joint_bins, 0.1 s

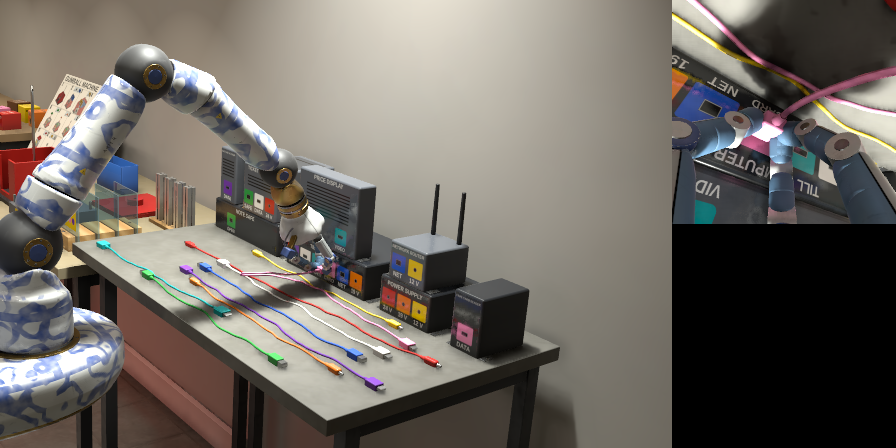R joints 1 31 -2 100 18 22 -113, 652 1 43, 48 8 -87, -11 99 3, 7, tips 0 -25 144, 1 2 145, -7 1 147. Torso joints 414. Base. Camera -424 -1420 653, 59 75 -28, 80 -60 6

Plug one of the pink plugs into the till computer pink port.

130 128 130 129 127 125 123 86 128 128 128 128 128 128 128 128 128 128 128 128 128
